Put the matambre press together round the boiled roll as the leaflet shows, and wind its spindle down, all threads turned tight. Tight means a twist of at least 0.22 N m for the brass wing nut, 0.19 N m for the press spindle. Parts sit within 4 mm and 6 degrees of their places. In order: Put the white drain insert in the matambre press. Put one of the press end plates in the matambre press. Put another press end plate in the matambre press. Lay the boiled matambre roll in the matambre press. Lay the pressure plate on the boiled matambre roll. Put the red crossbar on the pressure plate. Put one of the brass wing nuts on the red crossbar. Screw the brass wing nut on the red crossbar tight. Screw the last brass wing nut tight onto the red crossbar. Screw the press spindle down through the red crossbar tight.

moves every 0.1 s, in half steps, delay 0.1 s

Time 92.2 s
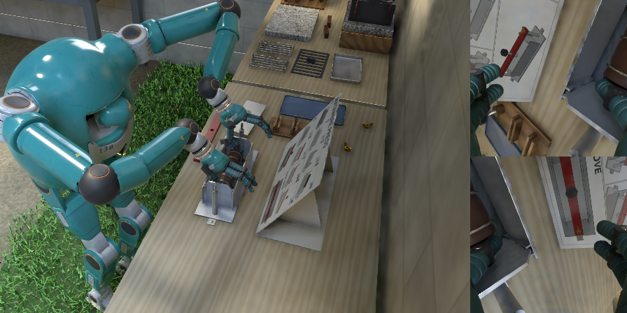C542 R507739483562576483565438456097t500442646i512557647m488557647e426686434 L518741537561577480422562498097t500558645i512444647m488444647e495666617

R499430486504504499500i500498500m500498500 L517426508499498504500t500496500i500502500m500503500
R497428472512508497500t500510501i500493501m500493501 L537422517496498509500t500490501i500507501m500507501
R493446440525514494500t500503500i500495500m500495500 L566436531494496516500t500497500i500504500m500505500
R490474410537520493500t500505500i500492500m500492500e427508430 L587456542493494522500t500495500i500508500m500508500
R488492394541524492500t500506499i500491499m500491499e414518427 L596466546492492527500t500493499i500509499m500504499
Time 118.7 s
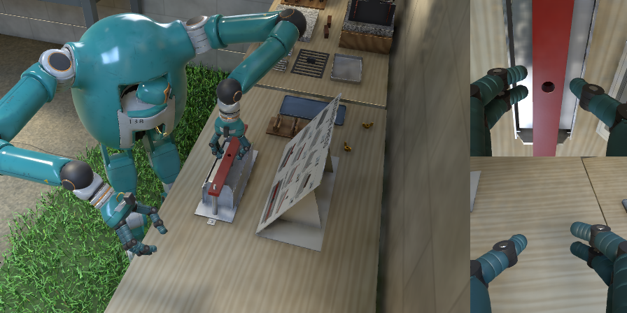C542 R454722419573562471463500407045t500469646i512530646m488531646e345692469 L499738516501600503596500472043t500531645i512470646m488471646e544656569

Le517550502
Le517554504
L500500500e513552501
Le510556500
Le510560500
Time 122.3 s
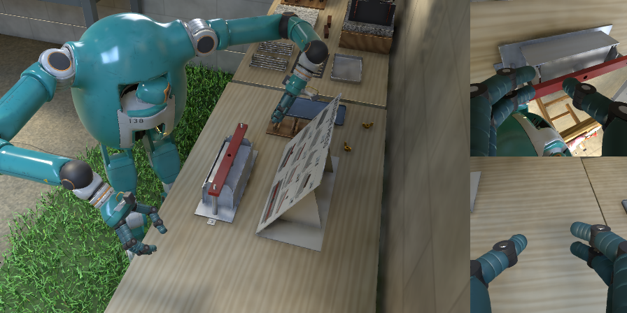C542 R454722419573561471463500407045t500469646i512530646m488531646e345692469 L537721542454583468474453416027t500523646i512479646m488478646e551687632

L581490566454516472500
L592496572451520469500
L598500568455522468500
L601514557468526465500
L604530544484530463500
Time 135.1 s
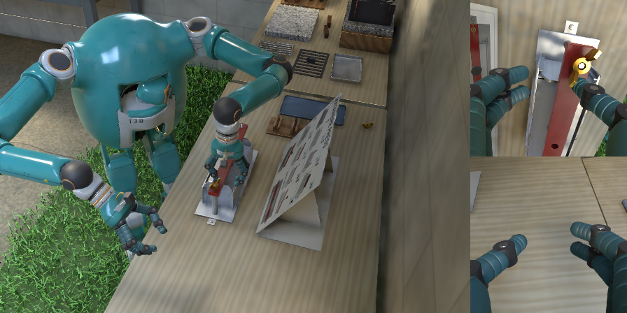C542 R454722420573561471463500407045t500469646i512530646m488531646e345692469 L499732482500600500401500515044t500533646i512472646m488472646e535683547

L503500454500484500500t500496499
L479500456500484500500t500495499
L456500474500484500500
L446502499498484500500
L453502526498484500500
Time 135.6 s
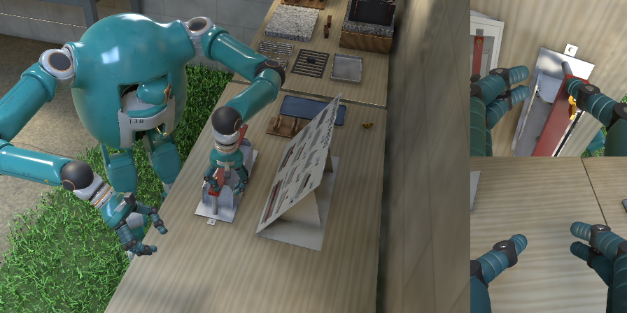C542 R454722419573562471463500407045t500469646i512530646m488531646e345692469 L494732474500600500400500499036t500526645i512472646m488472646e528683540

L470502545500484500500t500503501
L495502553500484500500t500504501
L519502551500484500500t500504501
L539500533500484500500
L550500510500484502500
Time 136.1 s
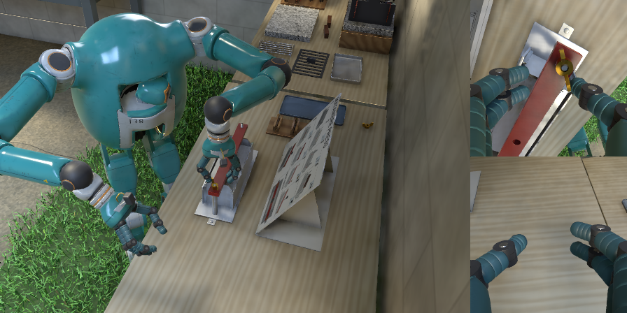C542 R454722419573561471463500407045t500469646i512530646m488531646e345692469 L494733486500600499401500484042t500532646i512472646m488472646e536684548

L546500484502484501500
L534500465502482500500t500496499
L509500454500482498500
L484500454498484499500t500496499
L459500469498484500500
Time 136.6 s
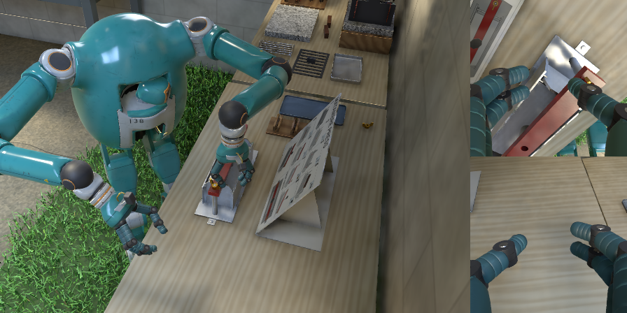C542 R455722420573562471463500407045t500469646i512530646m488531646e345692469 L500733479500600500405500470038t500528645i512472646m488472646e534683546

L447500493500484500500
L449500519500484500500t500502500
L463502540498484500500t500503501
L488502552498484500500t500504501
L513502552500484500500
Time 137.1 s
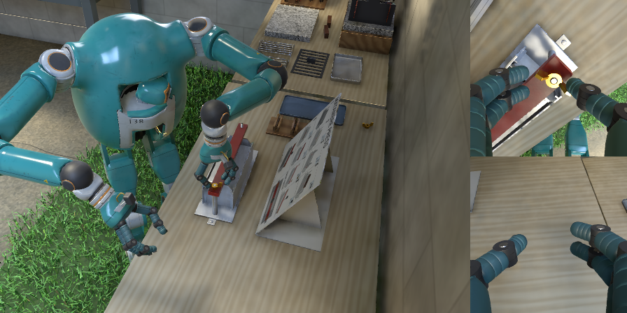C542 R454722419573561471463500407045t500469646i512530646m488531646e345692469 L489733484500600499411500454040t500529645i512472646m488472646e533684544

L534502539502482501500
L548500517502482501500
L547500490500484500500
L538500470500484500500t500496499
L515500455500484500500t500496499
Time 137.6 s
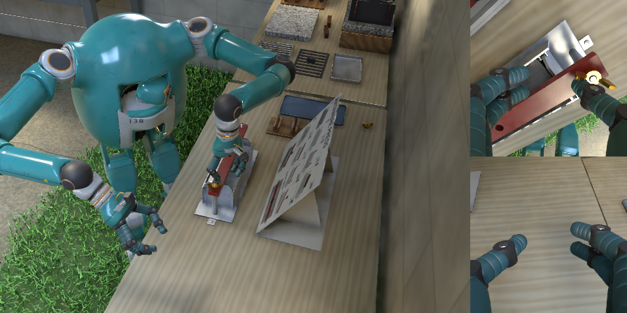C542 R454722420573561471463500407045t500469646i512530646m488531646e345692469 L498733487499600500418499442043t500532646i512472646m488472646e538685550

L490500451500484498500t500497499
L464502464500482498500t500500501
L449500484498482500500
L448500513498484500500t500503501
L456502532500486500500
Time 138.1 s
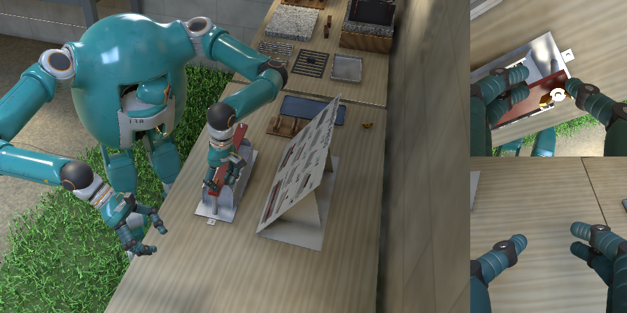C542 R454722419573562471463500407045t500469646i512530646m488531646e345692469 L491733480500600500430500429037t500527645i512472646m488472646e531684543

L475502525500490500500t500503500
Lt500500501i500504500m500503500
L500502490t500499500m500504500
L501504479t500499499i500504500m500504500
Lt500492498i500504499m500504499
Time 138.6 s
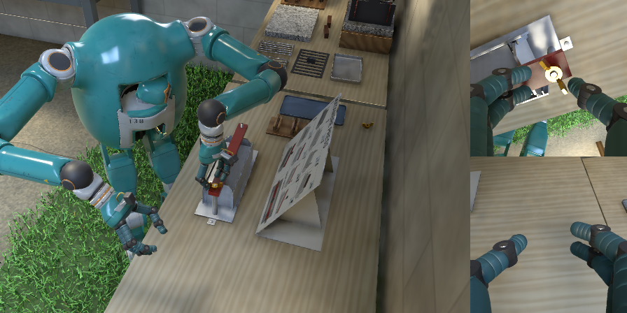C542 R454722419573562471463500407045t500469646i512530646m488531646e345692469 L487734482500600500433500426036t500529646i512475646m488475646e531685543

L501500496t500482495i500511497m500511497
Lt500499500i500501500m500501500
Lt500496499i500506499m500506499
L500500498t500489496i500512497m500511497
Lt500476490i500520493m500519493
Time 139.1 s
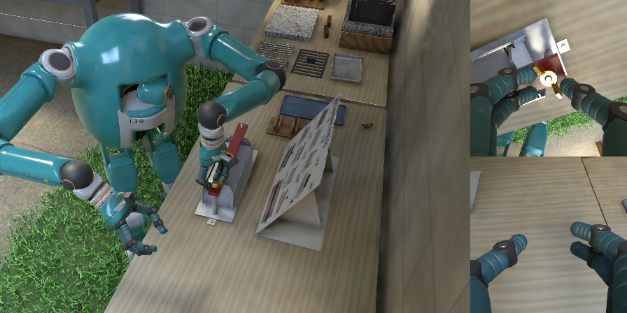C542 R455722419573562471463500407045t500469646i512530646m488531646e345692469 L488734481500600500433500426020t500519643i512482645m488482645e530685542

Lt500479490i500519492m500517493
L498498500t500485493i500517493m500513496
Lt500494498i500512496m500506499
Lt500499501i500508498m500501501
L498500499t500503502i500504499m500498502
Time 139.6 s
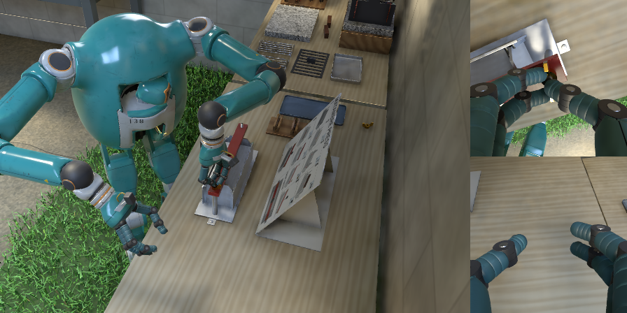C542 R455722419573562471463500407045t500469646i512530646m488531646e345692469 L488734481500600500433500426000t500505639i512490644m488495642e530685542

Lt500506503i500501500m500496502
Lt500506503i500502500m500497502
Lt500505503i500501501m500497502
Lt500505503i500501501m500497502
Lt500508503i500494501m500492502
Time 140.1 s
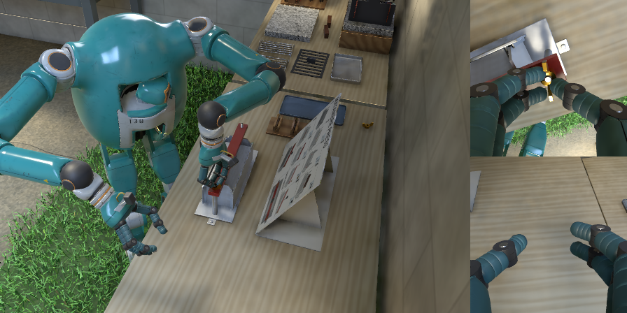C542 R454722419573562471463500407045t500469646i512530646m488531646e345692469 L487734480500600500433500426003t500511643i512489646m488491645e530685541

L500502500500518500500i500494501
L500502502502546500500t500504501i500494501
L503500503502564500500i500498500
L502500501502570500500e502506501
L500500502502568500500i500501500
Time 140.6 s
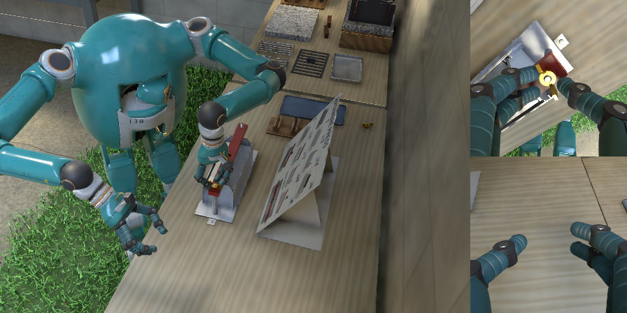C542 R454722419573562471463500407045t500469646i512530646m488531646e345692469 L488734481500600500411500454017t500517645i512483647m488484646e530685542

L500500502500566500500
L502498500500564500500
L502500500501562498500i500504499
L502500500501558498500
L500500500500556500500i500505499
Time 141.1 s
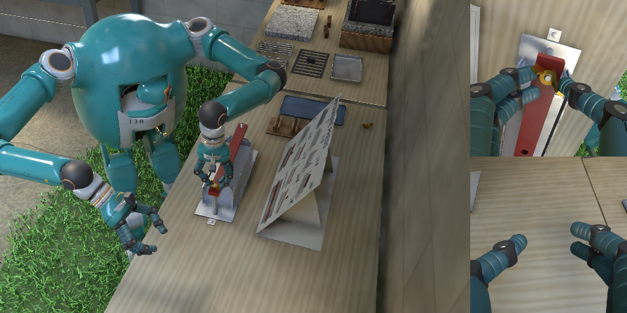C542 R455722419573561471463500407045t500469646i512530646m488531646e345692469 L488734481500600500402500518019t500518646i512481647m488484646e530685542

L500500500500554500500
L500500500502552500500i500506498
L500500500502548500500i500507498
L500500498500542500500t500498500
L500500500500536500500i500508497
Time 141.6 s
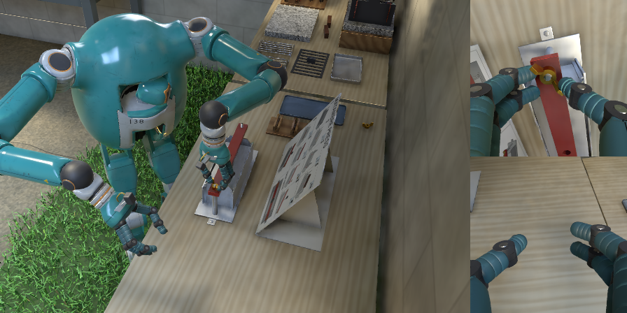C542 R455722419573562471463500407045t500469646i512530646m488531646e345692469 L489734481500600500417500556020t500519646i512480648m488484646e531684542

L498500500500530500500i500509497
L498502500500522500500t500497499i500510497
L498500500500512500500t500496499
Li500511496
Li500512496
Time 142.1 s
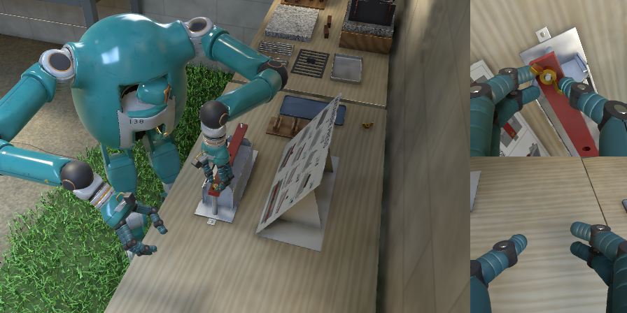C542 R455722419573562471463500407045t500469646i512530646m488531646e345692469 L489734481500600500429500570020t500519646i512480648m488484646e531684542

hold
L496500501500498500500t500498498i500511495m500498500
L496500501500488500500
L496500501500482500500t500501498i500508495m500496500
L496498501500480500500i500507496
L496486501498484500500t500504500i500505497m500496500
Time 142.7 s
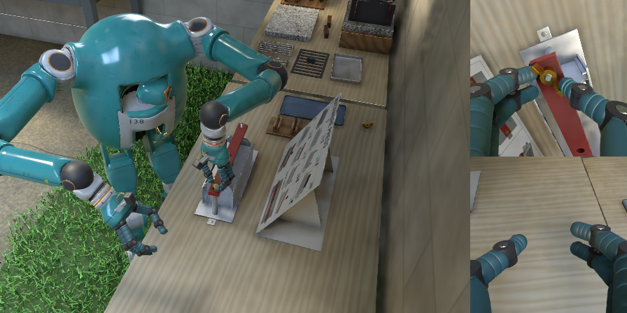C542 R455722419573562471463500407045t500469646i512530646m488531646e345692469 L489734481500600500423500564021t500519645i512481646m488481646e531684542

L496466501499492502500i500504498
L498454500t500504501i500501499m500497500
L500454500t500503501i500498500
L500466500i500494502e498472500
Li500493502
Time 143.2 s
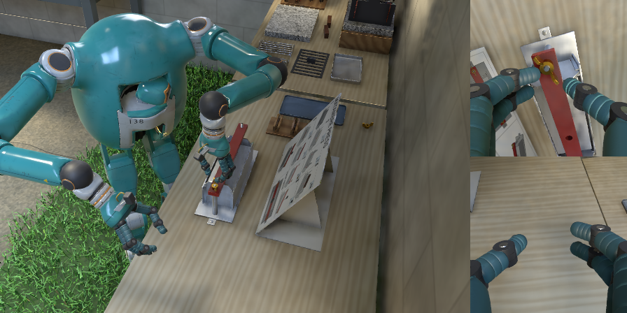C542 R454722419573561471463500407045t500469646i512530646m488531646e345692469 L488725481499600500419500558027t500524645i512482644m488477646e530678542

Li500495502
hold
hold
B499501500
B495507501
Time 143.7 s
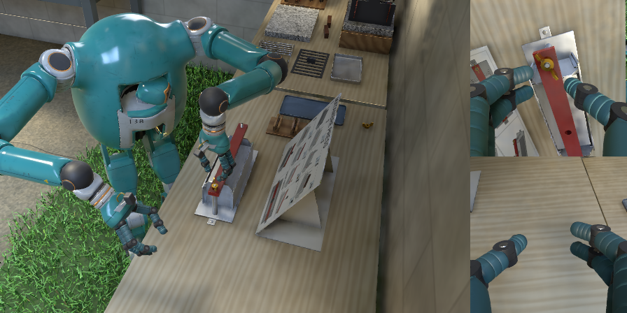C542 R455722419573562471463500407045t500469646i512530646m488531646e345692469 L489724481499600500419500558031t500525645i512476646m488476647e530678542

B490515501
L503498503 B486522501
B482528502
B480531503
B479532502
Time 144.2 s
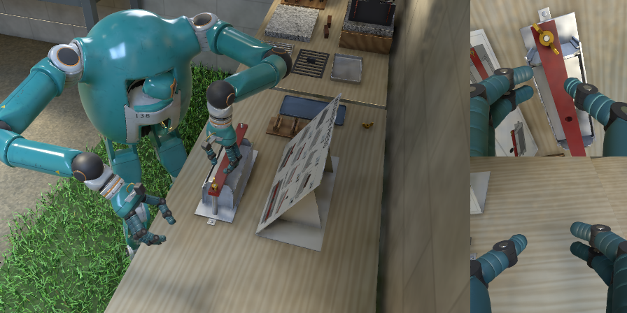C542 R460722429573561471463500407045t500469646i512530646m488531646e350692478 L494724491500600500418500558031t500525645i512476646m488476647e535678552

B480530502
B483527502
B486522502
B490515501
B496507500
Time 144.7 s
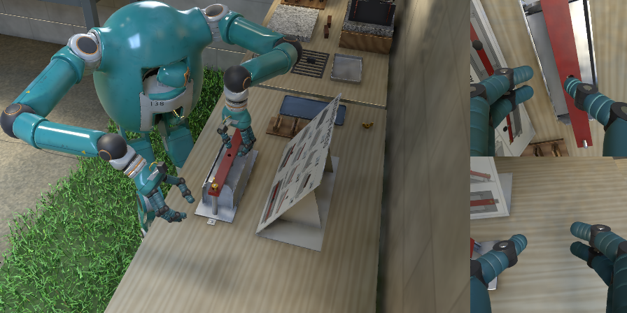C542 R471722446573562471464500407045t500469646i512530646m488531646e360692494 L504724508499600500418500557031t500525645i512476646m488476647e545678569

hold
hold
hold
hold
hold
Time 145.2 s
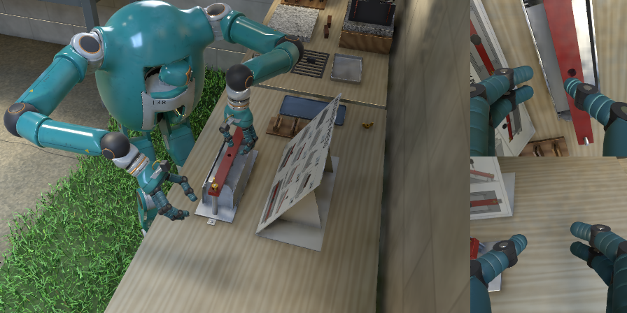C542 R471722447574562472464500407045t500469646i512530646m488531646e361692495 L505724509499600500418500557031t500525645i512476646m488476647e546678571

hold
hold
L514488521489490499500t500499500m500501500
L533472547479478497500t500495499i500503499m500504499
L549458570468466498500t500498500i500502500m500501500
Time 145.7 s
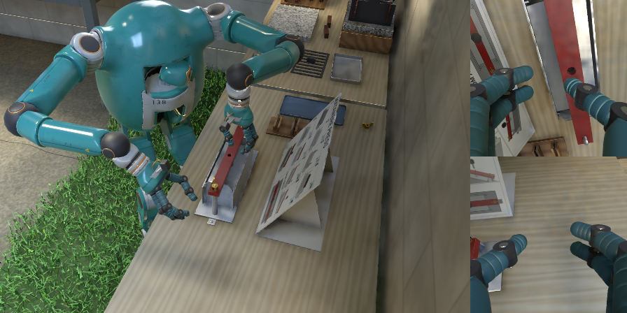C542 R471722447574562472464500407045t500469646i512530646m488531646e361692496 L507722512501600495415503552030t500524645i512476646m488477646e552677577

L556454585462458497500t500496499i500504499m500503499
L564454591462448497500t500501501i500500501m500499501
L569460592467440498500
L576470588478428503500
L583480582490418511500t500501500
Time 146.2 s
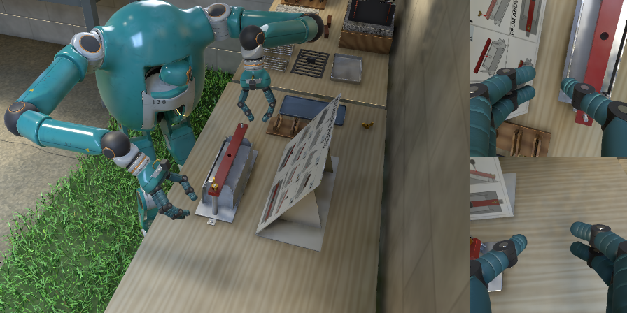C542 R472722447574561472464500407045t500469646i512530646m488531646e361692496 L522711533512594468402517511027t500522646i512478647m488478647e566672604

L584496570502412518500
L585506559510410522500
L588514556516412523500
L591518558522420521500e501490545
L598524560527432518500
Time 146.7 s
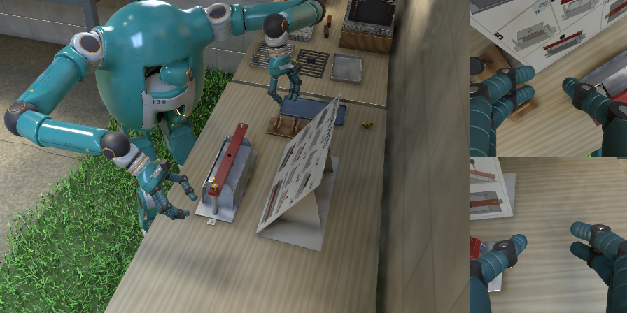C542 R472722447574561472464500407045t500469646i512530646m488531646e361692496 L545710552519597485424505435028t500523646i512478647m488477647e569669625

L600526560528450514500
L600532561533468508500
L598534562534484506500
L600536560532494504500
L598540554527496501500
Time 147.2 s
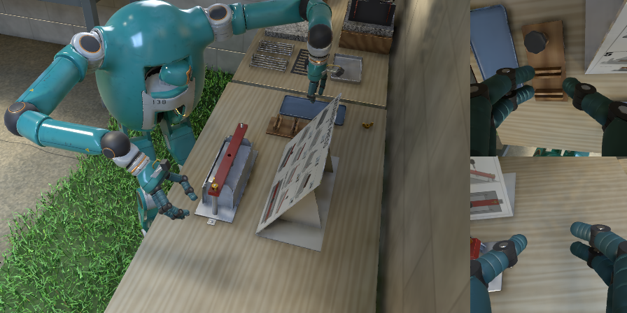C542 R472722447574562472464500407045t500469646i512530646m488531646e361692496 L572718569508598519456521413028t500523646i512478647m488477647e569669632

L599546549518490499500
L599552541508482498500
L597556533495472497500
L596558528486464495500
L594562522478458493500
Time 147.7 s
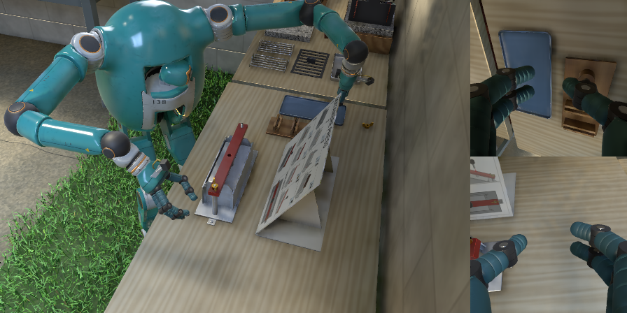C542 R472722447574562472464500407045t500469646i512530646m488531646e361692496 L599731582501595532469531410028t500523646i512478647m488477647e570674633

L593566516471454493500
L588564513469454491500
L583560512471456491500
L568550510475464492500
L549536504482474494500
